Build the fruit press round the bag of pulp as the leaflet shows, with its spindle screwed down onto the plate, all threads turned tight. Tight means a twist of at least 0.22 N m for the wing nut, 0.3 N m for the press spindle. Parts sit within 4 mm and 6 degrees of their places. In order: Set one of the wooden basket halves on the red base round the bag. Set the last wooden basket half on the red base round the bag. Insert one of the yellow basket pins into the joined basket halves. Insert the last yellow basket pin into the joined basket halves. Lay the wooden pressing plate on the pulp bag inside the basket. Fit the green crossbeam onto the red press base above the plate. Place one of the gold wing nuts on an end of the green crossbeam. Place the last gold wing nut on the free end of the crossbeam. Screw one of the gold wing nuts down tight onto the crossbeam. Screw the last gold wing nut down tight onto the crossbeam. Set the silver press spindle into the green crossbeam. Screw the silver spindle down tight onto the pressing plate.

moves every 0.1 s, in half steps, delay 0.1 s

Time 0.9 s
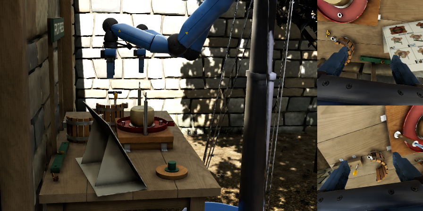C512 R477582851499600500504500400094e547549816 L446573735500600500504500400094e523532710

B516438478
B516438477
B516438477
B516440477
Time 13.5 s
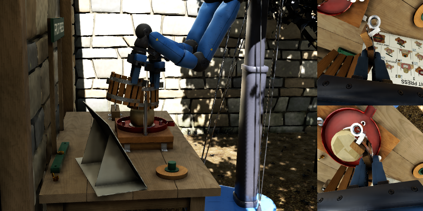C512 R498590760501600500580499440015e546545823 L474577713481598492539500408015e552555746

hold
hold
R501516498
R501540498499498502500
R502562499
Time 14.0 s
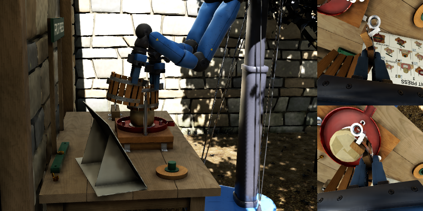C512 R498593760501600500580499440015e546545823 L474577713481598492539500408015e552555746

R500572500
R501570502
R501560502
R499546504
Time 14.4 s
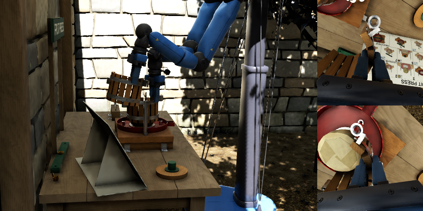C512 R498609760501600499581499441015e546545824 L474577713481598492539500408015e552555746

R500532508
R499518513
R499508517
hold
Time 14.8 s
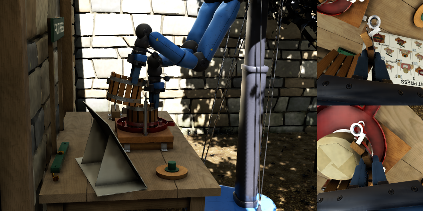C512 R498616762500600499580499441015e546546824 L474577713481598492539500408015e552555746

hold
hold
R502502499500500500521
hold
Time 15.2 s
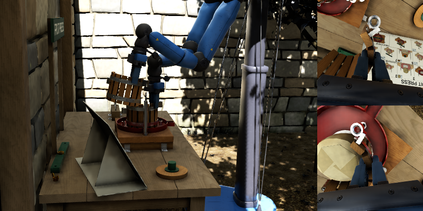C512 R498616763500600499580499441015e547546825 L474577713481598492539500408015e552555746

hold
hold
hold
R501498502
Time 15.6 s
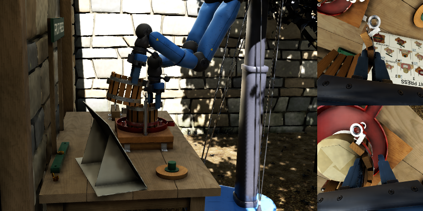C512 R498617762500600499580499441036e546546825 L474577713481598492539500408015e552555746

R501494502
R501470502
R497444505
R483444521501506502500
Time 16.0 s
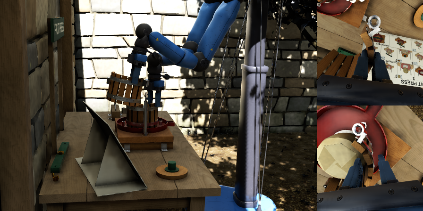C512 R498612763500600499580499441036e547547826 L474577713481598492539500408015e552555746

R464458543501512504500
R443474572500520506500
R428488593498526509500 L499496504501502502500
R423498603498528509500 L493496521498514501500
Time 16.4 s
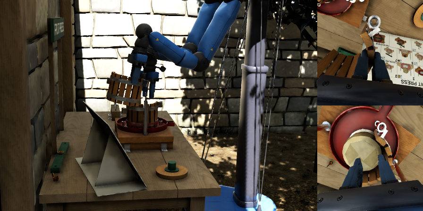C512 R488604775496600499573502432036e546550831 L474577713481598492539500408015e552555746

R423502605500528508500 L488496539494530500500
R428506605500528508500 L483496559491544498500
R432508606498530509500 L479498572491554496500
R435508608498530509500 L478498577490558494500
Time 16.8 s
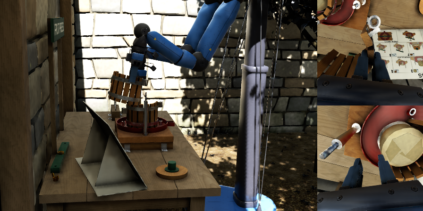C512 R471605798490599500556505417036e543553842 L471577723481598492513494401015e551555749

R437508609498528509500 L478496577490560494500
R442508612496528507500 L478496577491560496500
R444508613496530507500 L480496576493560496500
R449508614496530507500 L482496576493560496500
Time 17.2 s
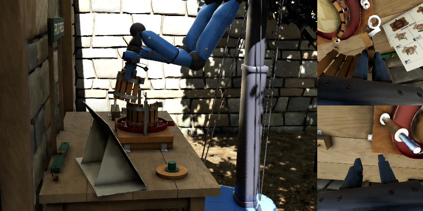C512 R457607823484599500535505407036e541555852 L466577740482598493466487407015e548555755

R451508615496528507500 L482494576493558498500
R452508617495528505500 L482494576493560498500
R452506617495528505500 L482494576493560498500
R453506615495530505500 L481494574493560498500
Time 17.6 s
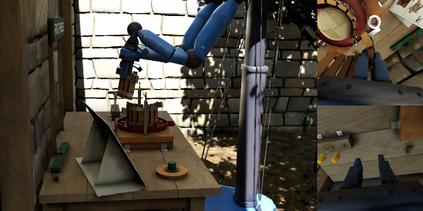C512 R446609849480598500514503401036e538554861 L462577757482598494428483433015e545553761

R456508610495528505500 L483494573495560497500
R463506591497522505500 L486498570495560497500
R475504565499516502500 L490500569495560497500
R488500532499508502500 L495502564495560495500
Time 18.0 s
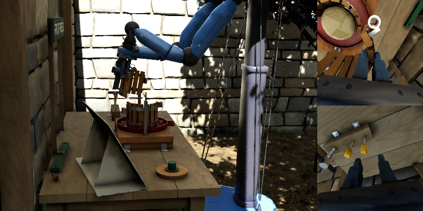C512 R437611871477597501494499400036e532551869 L458576773483598497405483475015e542551766

L500506558496560495500
R502498499 L506514552496558493500
L513522548495558491500
L523534539497558488500
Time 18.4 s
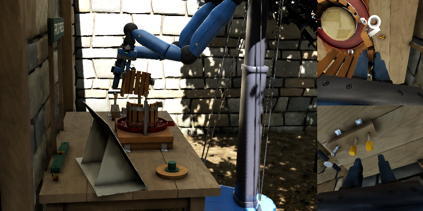C512 R436611874476597501492499400036e530550871 L459580786487599500403487521015e540549771

L530542527496556487500
L532542516496544487500
L529534506497530488500
L516516500500516494500
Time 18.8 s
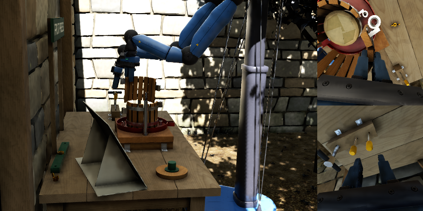C512 R436611874476597501492499400036e530550871 L465589791496600500417497556015e542550774

L506502498
L502498499499500498500
hold
hold
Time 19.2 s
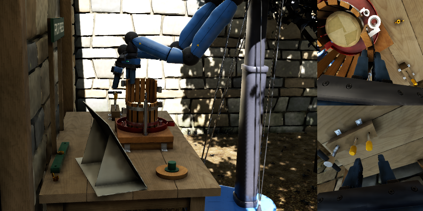C512 R436611874476597501492499400036e530550871 L466591791498600500420499560015e543551773

hold
L502496499499500498500
L502506499
L506522498501502496500
L508544498
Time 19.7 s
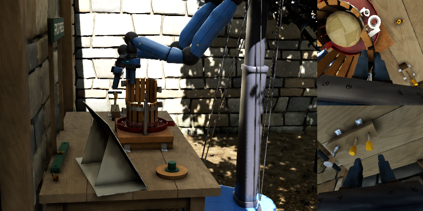C512 R436611874476597501492499400036e530550871 L466591791499600500420499560015e543551774

L504564499
L502570499
L500566500
L502556501
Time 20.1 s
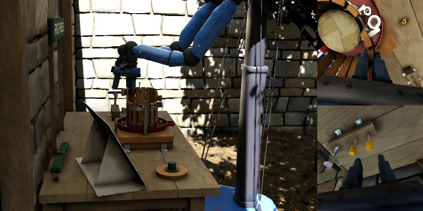C512 R436611874476597501492499400036e530550871 L467605791500600500420500560015e544552773

L502538501
L502526499
L502522499
L502514499
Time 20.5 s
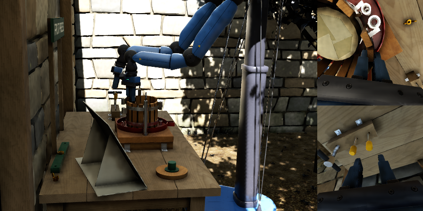C512 R436611874476597501492499400036e530550871 L467615791500600500420500560015e545552773

L500504500
L501502496
L504500484
L505500474
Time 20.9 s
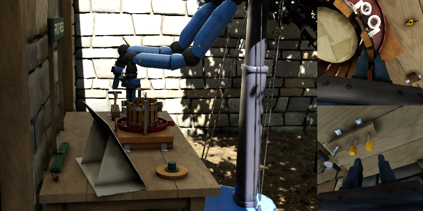C512 R437611874476597501492499400036e530550871 L467617791500600500420500560015e544552773

R499498498 L505500474
L505500480
hold
hold
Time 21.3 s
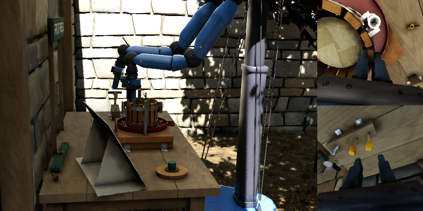C512 R436611874476597501492499400036e530550871 L468617786500600500420500560015e546553771

hold
L501502502500500500540
L500502500500500500540
L500502500500500500540
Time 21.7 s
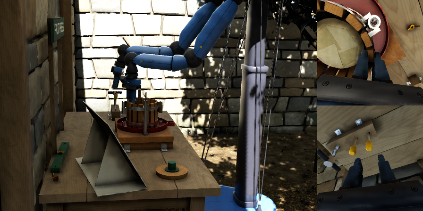C512 R436611874476597501493499400036e530550871 L468617786500600500420500560015e546553771

L500502500500500500540
L501500502499500498539
hold
L500498500
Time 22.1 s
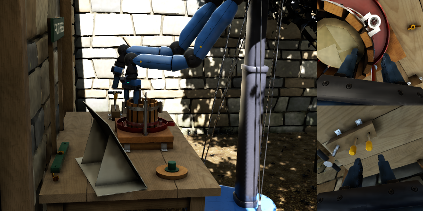C512 R436611874476597501492499400036e530550871 L468617786501600500420500560055e546553771

hold
hold
hold
L500484500
L500458500
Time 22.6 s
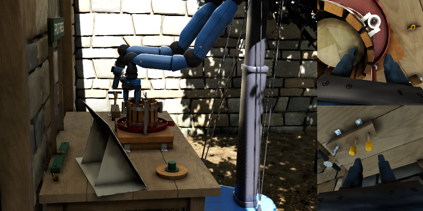C512 R436611874476597501492499400036e530550871 L468617786501600500420500560062e546553771

L505440488499492502500
L516436467497480505500
L529444440497464505500
L538452414496450507500
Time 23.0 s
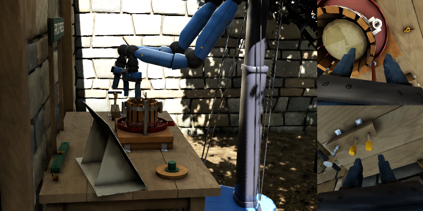C512 R436611874476597501492499400036e530550871 L469605782498600499416499554062e548555769

L544462398496442509500
L545470394496438509500
L545480392496438509500
L543488393496438509500
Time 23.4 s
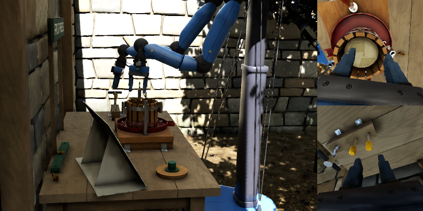C512 R436611874476597501493499400036e530550871 L478596762493600495401493516062e559560763

L543498393499438511500
L542504391499438513500
L543512393501438512500
L541520395501440512500
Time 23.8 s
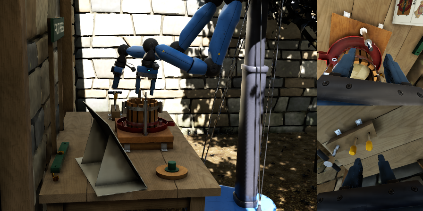C512 R436611874476597500492499400036e530550871 L487595738487599490406485469062e569563758

L539528396502440514500
L539534396504440515500
L538542400504440515500
L535548401504440515500
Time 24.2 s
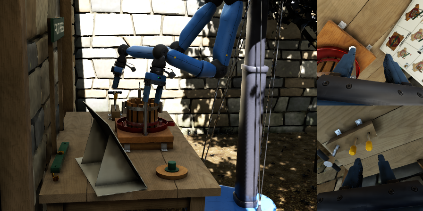C512 R436611874476597501492499400036e530550871 L496601714482597486432478430062e576564755

L535552403506442515500
L534558405507442517500
L534562405507440519500
L534564407509440518500
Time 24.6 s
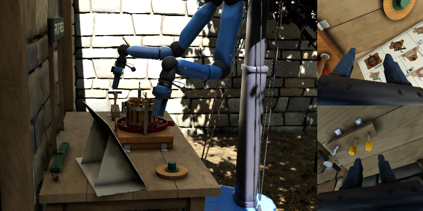C512 R436611874476597501492499400036e530550871 L503613693478596482473477407062e579564752

L532566408512442520500
L530566408512444520500
L533568410512442520500
L533568410512442520500
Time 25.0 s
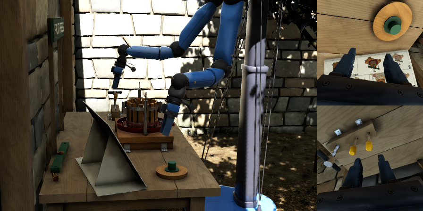C512 R436611874476597501492499400036e530550871 L511627672473594480520485403062e577563745

L528558422511452518500
L521542440508464514500
L513526463505476509500
L506510484
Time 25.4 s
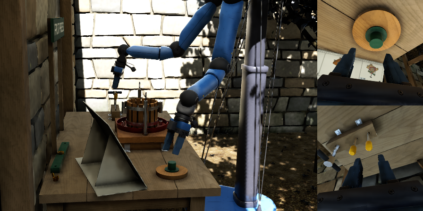C512 R436611874476597501492499400036e530550871 L517640655468592477554498416062e574559734

L501500498500498500500
hold
hold
R500520500502500499500 L500516500
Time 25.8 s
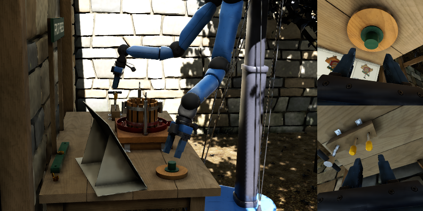C512 R436611874476597501492499400036e530550871 L518641653468592476558499419062e574559732

R500542500 L501532502501502502500
R499550498502502501500 L500540500
R500550500 L500542500
R502546499 L500538500
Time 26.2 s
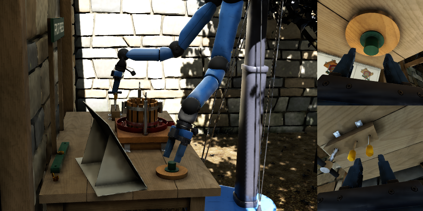C512 R436619874476597502492500400036e529550871 L518647653467592477558500418062e572557729

R501536502 L501530502
R500520500 L501516502
hold
hold
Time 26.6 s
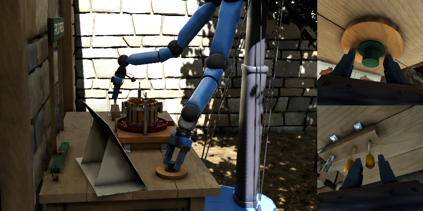C512 R436627874476597502492500400036e527548871 L517654654467592477558500418062e569554724

hold
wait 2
L501500498
hold
hold
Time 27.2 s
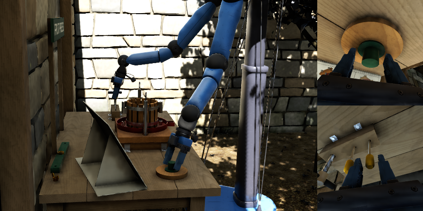C512 R436627874476597502492500400036e528548871 L518654654467592477558500418062e569554724

hold
R501500502500500500464 L500500500498500501460
L500500500498500501460
L500500500500500500460
R500498500
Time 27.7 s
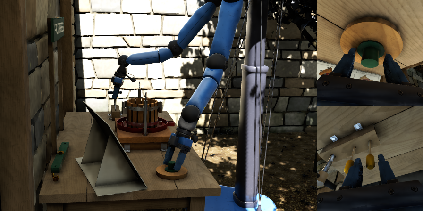C512 R436627874476597502492500400036e528548871 L518654653467591476558500418062e569554724

L500498500500500500460
L500498500500500500464
hold
hold
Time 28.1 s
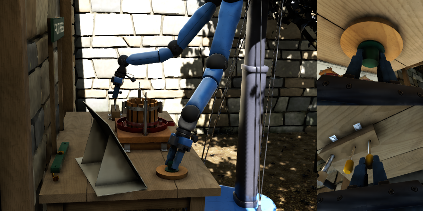C512 R436627873476597502492500400016e528548871 L518654653467591476558500418034e569554724

R501486502 L501486502
R501464502 L500464506
R501446502 L495450528500504500500
R502438501 L493446564502508501500
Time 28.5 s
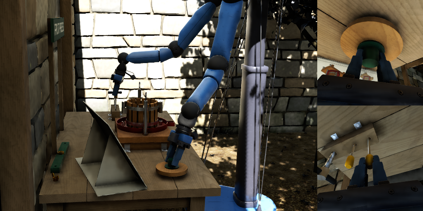C512 R436621873476597502492500400016e529549871 L517649654467592477557500418034e571556728

R506440484500496500500 L489448593502512501500
R511448451498488499500 L485448604500516500500
R517454418497482497500 L484448606500516500500
R521458397499478498500 L484448604500516500500
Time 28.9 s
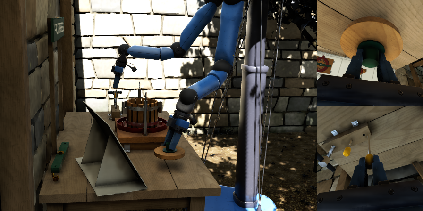C512 R438609866476597500498499400016e532551869 L515638675466592481549500413034e580563746

R524458387499476498500 L485450604500516500500
R524456387498476499500 L485452604498518501500
R523456390498474501500 L487456593498516501500
R524456392500474500500 L489464572500512500500
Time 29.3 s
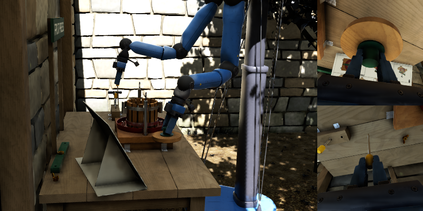C512 R443599841478597495516499401016e534552861 L512628698464592485538499408034e590566761

R523456390502476499500 L493478543501506502500
R523456388500476500500 L496492516
R524456387500476500500
R524458387501476502500 L499498498
